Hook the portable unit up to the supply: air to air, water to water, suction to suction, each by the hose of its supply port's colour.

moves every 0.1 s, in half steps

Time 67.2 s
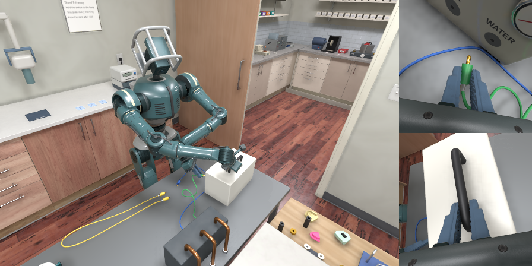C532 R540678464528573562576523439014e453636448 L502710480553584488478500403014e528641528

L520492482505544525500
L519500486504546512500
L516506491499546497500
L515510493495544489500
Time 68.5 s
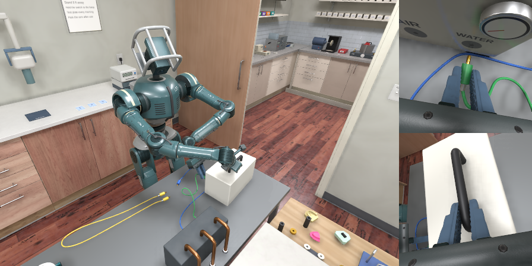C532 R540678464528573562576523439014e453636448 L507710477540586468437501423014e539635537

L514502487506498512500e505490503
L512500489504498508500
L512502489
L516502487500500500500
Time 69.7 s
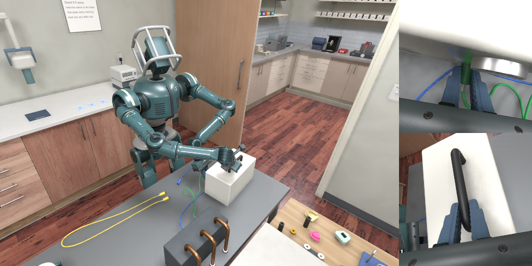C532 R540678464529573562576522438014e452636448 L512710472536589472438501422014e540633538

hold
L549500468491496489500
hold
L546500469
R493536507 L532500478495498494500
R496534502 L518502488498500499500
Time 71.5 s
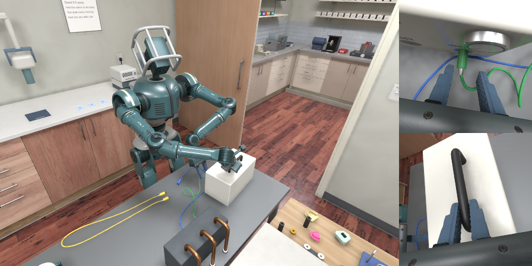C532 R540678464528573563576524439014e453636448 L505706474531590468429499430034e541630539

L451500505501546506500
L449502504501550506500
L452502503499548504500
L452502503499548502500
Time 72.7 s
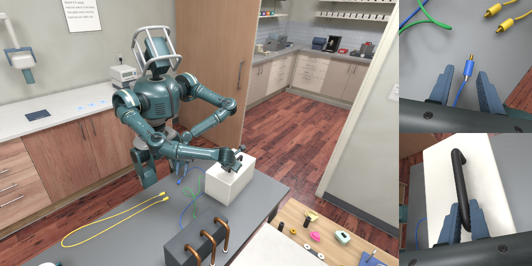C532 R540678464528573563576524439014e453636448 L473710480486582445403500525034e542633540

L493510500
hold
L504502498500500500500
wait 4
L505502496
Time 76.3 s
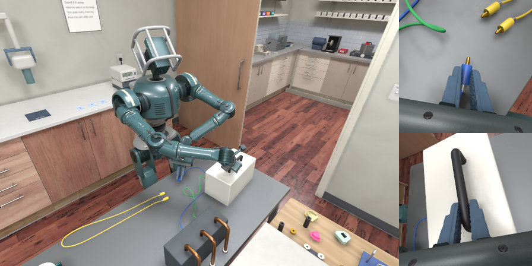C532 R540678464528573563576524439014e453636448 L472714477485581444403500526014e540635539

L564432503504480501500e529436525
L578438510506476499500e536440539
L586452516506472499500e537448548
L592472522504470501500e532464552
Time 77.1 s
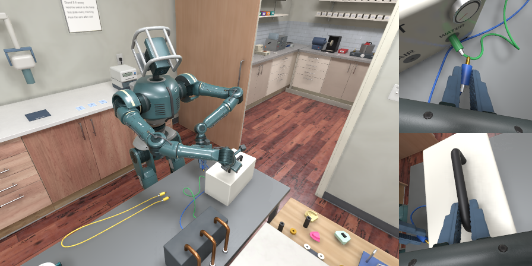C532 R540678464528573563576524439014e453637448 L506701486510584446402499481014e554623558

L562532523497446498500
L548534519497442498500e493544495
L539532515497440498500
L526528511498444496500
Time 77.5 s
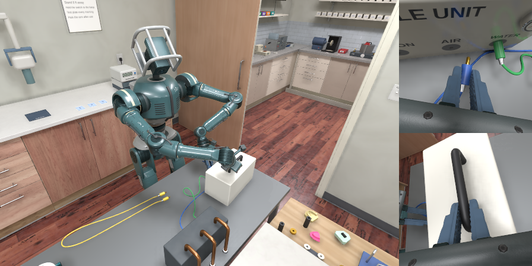C532 R540678464528573563576524439014e453636448 L517707490532582453418499443014e553632559

L519524508499452497500
L512516504498466499500
L507510500500480500500
L504506501500490500500
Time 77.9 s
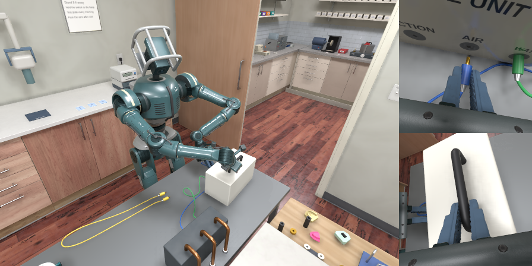C532 R540678464528573563576524439014e453636448 L519710492545581462436500423014e550639555

hold
hold
hold
L510502490502502501500
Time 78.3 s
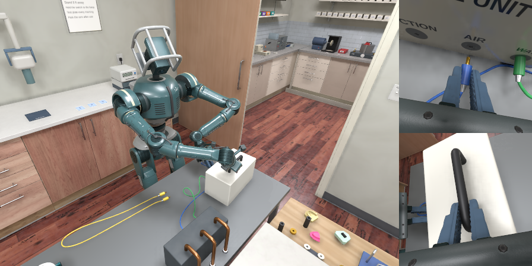C532 R540678464528573563576524439014e453636448 L519710492546581463437500422014e550639555

L516500484502502504500
L517500485e503486499
L517502490
L516504487500500500500
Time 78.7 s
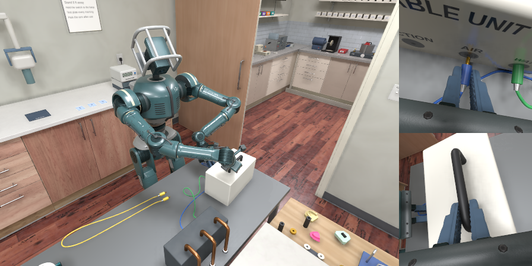C532 R540678464528573563576524439014e453636448 L522710490544582463437500422014e550637555

R501534496 L520502485
R498534499 L521502483499500497500
R497534501 L526500479496498495500
R495536504 L528500478495498494500
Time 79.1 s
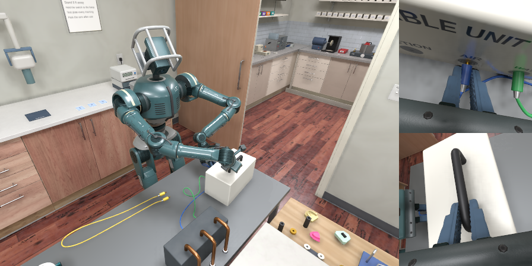C532 R540678464528573563575524439014e453636448 L524710488545582464437500422014e550637555

R493538507 L535498473493498493500
R492538509 L542498468491498492500
R490538510 L543496466492498490500
L542496468
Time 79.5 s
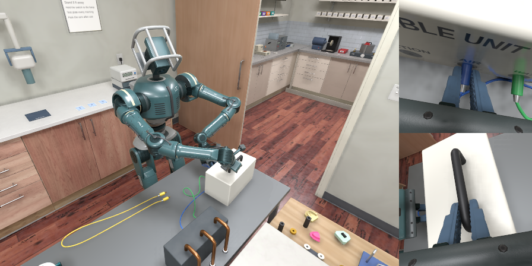C532 R540678464530573562575522438014e452636448 L525710487545581464437501422014e550637555

L542496468
hold
hold
R493526510499500504500 L526498479495498497500
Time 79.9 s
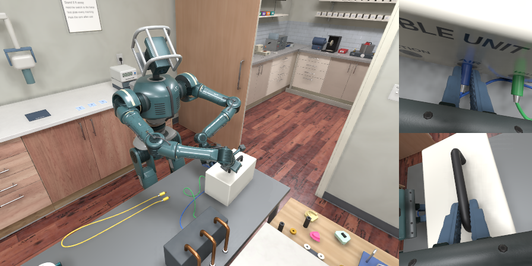C532 R541678463530573561575522437014e452637447 L525710487545582464436501423014e550637555

R497514505500500500500 L514500487500500500500
R498508503 L507502493
R500502500500500500511 L502502497498500499511
hold
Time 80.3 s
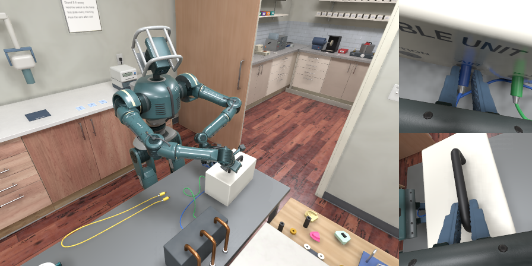C532 R541678463530573561575522437019e451637446 L525710487545582464436501423023e551637555

L498504499
hold
R500498500500500500509 L499500502500500500509
R501492498 L498496503e501488496
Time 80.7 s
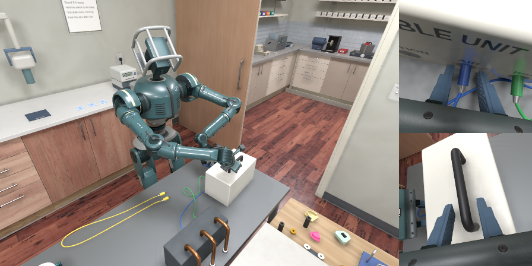C532 R540678463530573561575522437034e451637446 L525710487545582464436501423034e550637555

R502482497 L494488505e503488499
R499468494 L488476511499502497500e503486499
R491458492498502496500 L483464515
R473452486495506494500 L479448517495500494500
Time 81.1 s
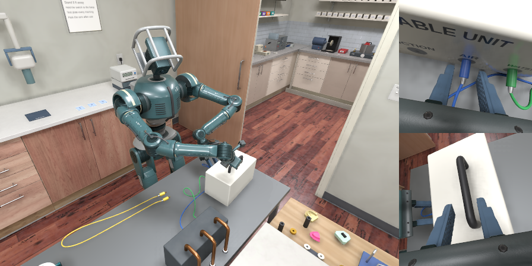C532 R540671462532573560574520436034e450634445 L522704489546581463436501424034e551634555

R450456480491508492500 L475436519491500489500
R425470478491510489500 L476436517489500488500
R405488478489510488500 L481444514489500488500
R399508481491510489500 L489462509490500490500
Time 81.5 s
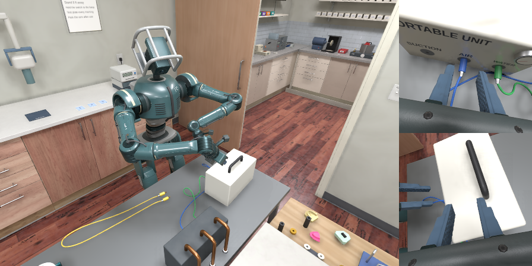C532 R523665457543575551570508429034e429633433 L518691493552573456435501424034e551630554

R403522486491508492500e382506470 L494476505493500493500
R408536490495506494500 L499488502
R410542489496506495500 L500496500498500499500
R410550489498506496500
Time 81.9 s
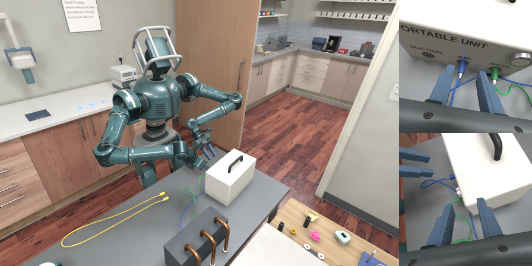C532 R503673454549575544566501425034e404635428 L518689493554571454436500424034e551629554

R412554493497506498500
R414558494498504499500
R416558495498504499500
R416558495500506500500
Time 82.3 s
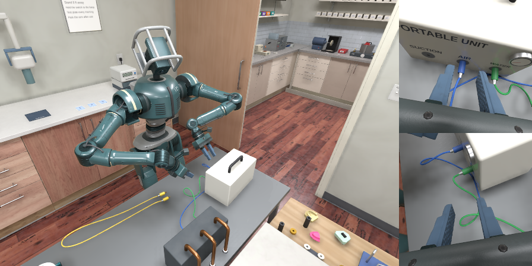C532 R485685453552575541563499422034e384637431 L518689493554571454436500424034e551629554

R413560496500506500500
R409566495500506500500
R405568497500506500500
R406566498502506501500
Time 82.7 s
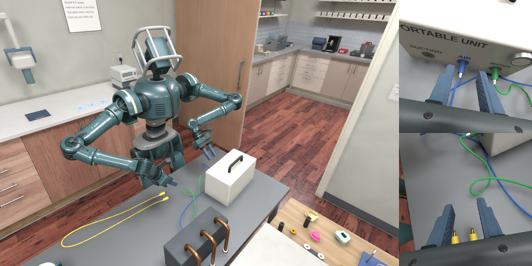C532 R465699452554575538559498420034e367635437 L517689493554571454436500424034e551629554

R412562500502506501500
R421554499501506503500
R432544499501506503500
R451532500
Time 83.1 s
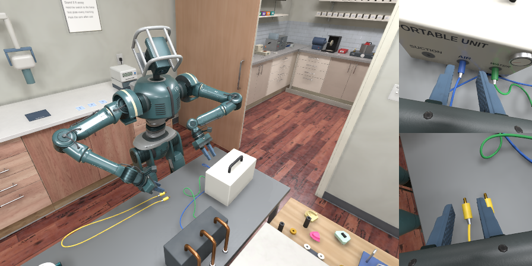C532 R449710453554575537556500417034e357630442 L517689493554571455436500424034e551629554

R468522500500502500500
R486510500
hold
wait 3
L497500501
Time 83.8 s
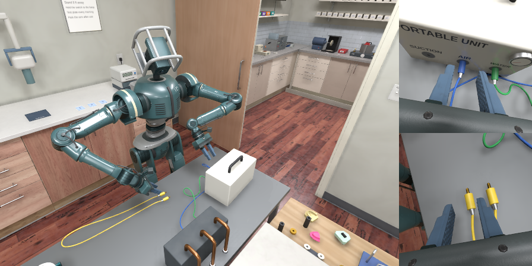C532 R446711452555575536556500417034e355629443 L517689493554571455436500424034e551629554

L496500502e497492493
L496500502e496492492
Le498496496
hold
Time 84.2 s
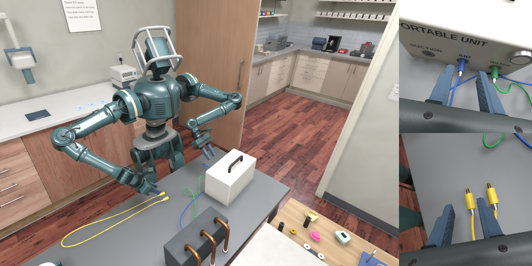C532 R446711452555575536556500417034e355629443 L517689494554571455436500424034e551628553

hold
R504506501 L500498500
R511514502
R515522506502498501500
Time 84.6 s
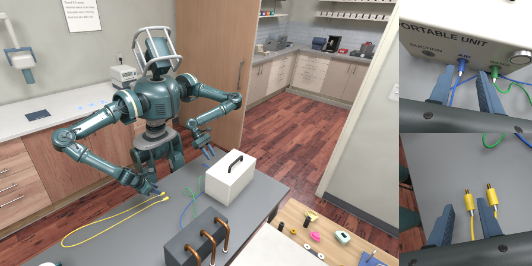C532 R447713453555575536556500417034e356630443 L517689494554571455436500424034e551628553

R515528506
R514530505500498500500
R509528504
R506520502
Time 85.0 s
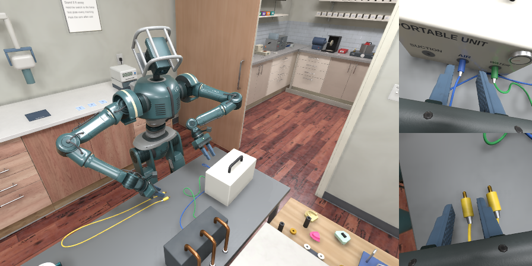C532 R450719454554575538557500418034e360635441 L517689494554571455436500424034e551628553

R502512501
R502506501
hold
hold
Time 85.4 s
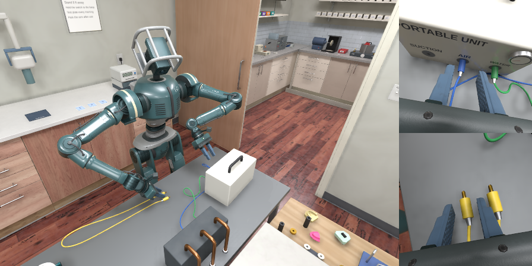C532 R451720454554575537557500418034e360636441 L517689494554571455436500424034e551628553

R498500499500500500466
hold
hold
hold
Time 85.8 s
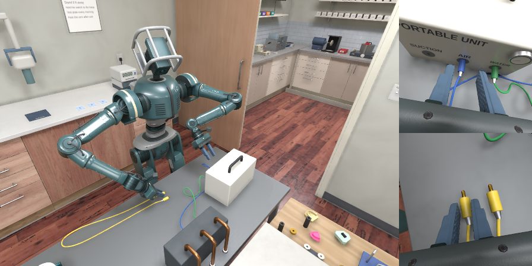C532 R450720454554575537557500418016e360636441 L517689494554571455436500424034e551628553

hold
hold
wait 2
R500492500500498500500
R501482498
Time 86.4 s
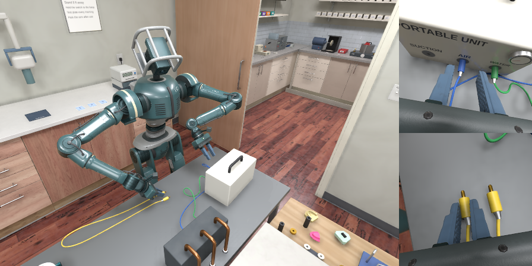C532 R450719454554575538557500418015e360636441 L517689494554571455436500424034e551628553

R505468489497506501500
R510456475496516502500
R514446459497526505500
R518446442497534505500
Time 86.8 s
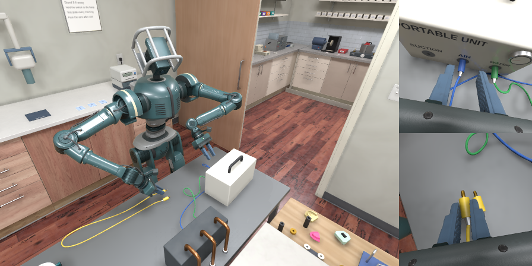C532 R453710447556578528545499411015e358631442 L517689494554571455436500424034e551628553

R522448425495542507500
R523450414495548507500
R523456404495552507500
R520466397497552505500
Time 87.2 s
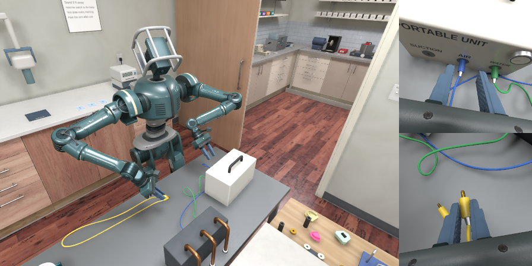C532 R457700428559581505512497401015e357628442 L517689494554571455436500424034e551628553

R520478394498552503500e519500486
R518490393499554502500
R521504393501554498500
R520520397501554496500
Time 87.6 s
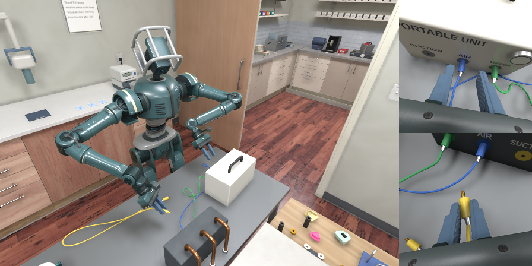C532 R461698406556581482473498404015e362630439 L517689494554571455436500424034e551628553

R522530401499554494500
R523536411498552492500
R523542421498548492500
R519542433498544492500
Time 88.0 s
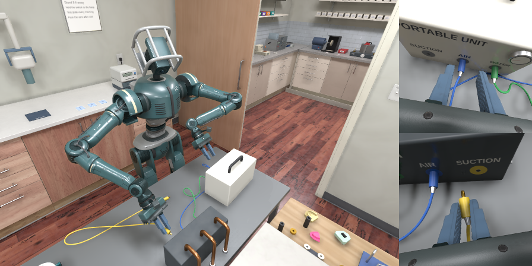C532 R466706387551577462440499420015e372637435 L517689494554571455436500424034e551628553

R514532451497532493500
R509522470498520496500
R505512486498510499500
hold
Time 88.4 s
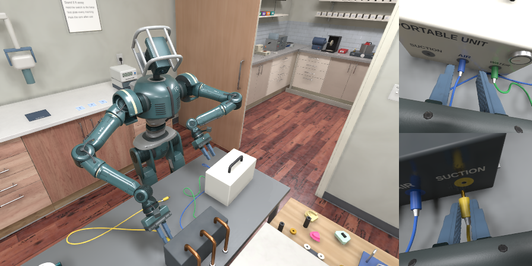C532 R467710381547575454430500428015e377643435 L517689494554571455436500424034e551628553

hold
hold
R501500496500502500500
R501498488
R505498486
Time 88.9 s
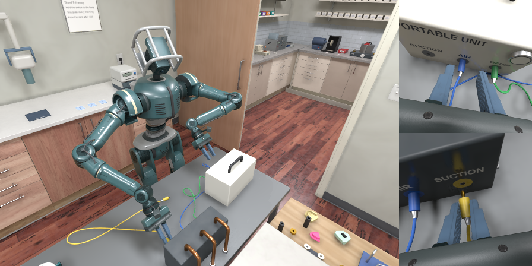C532 R467710380546575453429500429015e378643434 L517689494554571455436500424034e551628553

R508498488
R512500489
R515498489498500499500
R516496487
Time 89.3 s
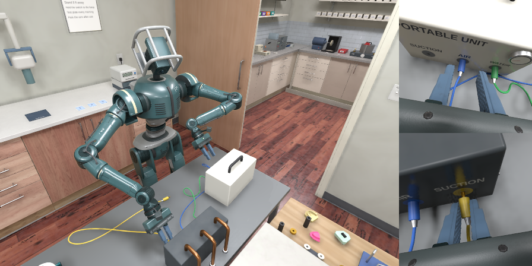C532 R469710378546575453429500429015e380644434 L517689494554571455436500424034e551628553

R519494484498500496500
R524492480496500492500
R526490479
R531488473493500493500
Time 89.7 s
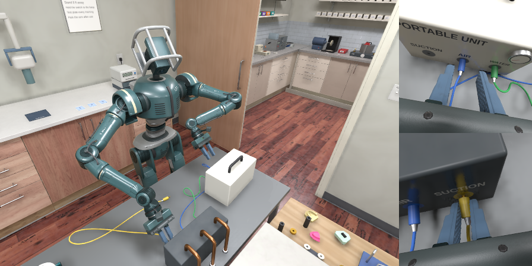C532 R470710377546575454429500429015e382645434 L516688494554571454435500424034e551628553

R536486469491498492500
hold
R530486474492500490500
Re515498496
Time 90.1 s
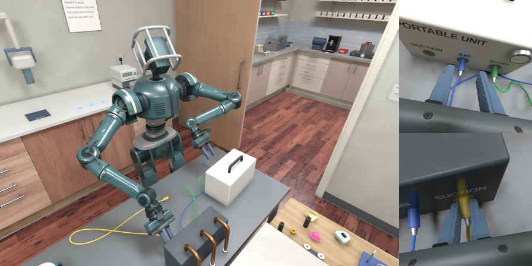C532 R471710376546575453429500429015e383645433 L516688494554571454435500424034e551628553

hold
hold
R520490485496500495500 L504496491501504503510
R510496492499500497500 L505482482503512507500
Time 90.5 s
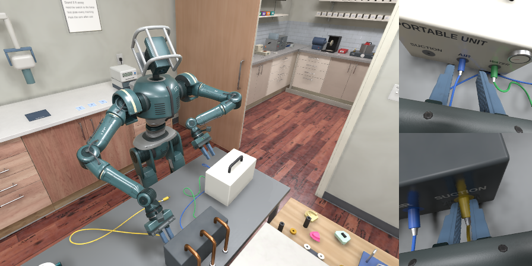C532 R471710376546575453429500430015e383644433 L516688494553571454435500424034e551627553

R504498498500500500500 L507460468504524512500
R501500503500500500511 L510444458506536519500
R501500503 L519432452508542520500
R499500504500500500516 L530430450507546522500
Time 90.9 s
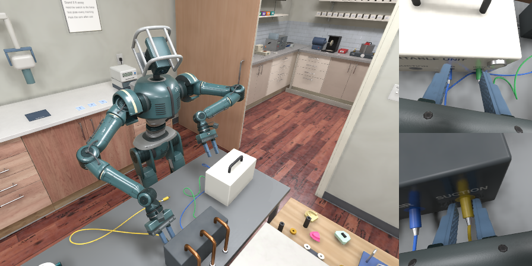C532 R472710376546575453429500430026e383644433 L519677485533578447419494441044e555617563

R495494504 L539436451505548521500
R493488507500498500500 L551444455504550519500
R489478516500494500500 L559458461503550517500
R485470529499488502500 L564470467500550517500
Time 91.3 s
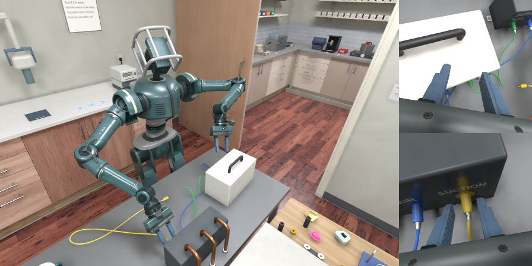C532 R470707378547575454430500428034e380642433 L529665476502583444405483472044e558612575

R478464546498476506500 L564484474497550518500
R476462563497464508500 L564496481496550517500
R478466577496456509500 L556506490496552517500
R479474587498450511500 L549512495495554518500
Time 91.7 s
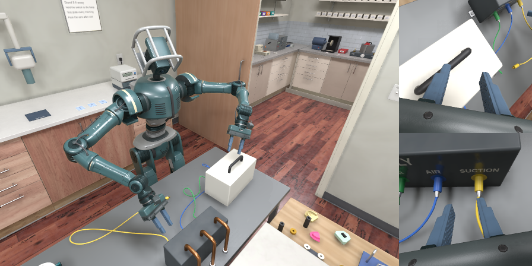C532 R465699391553577464449495414034e370635436 L543663471472580447405471507044e558619576

R481486591499450509500 L542520502495552521500
R482494590500450507500 L537522506497552522500
R482502592500450507500 L530522509498550520500
R483508595500448507500 L524522511499544519500
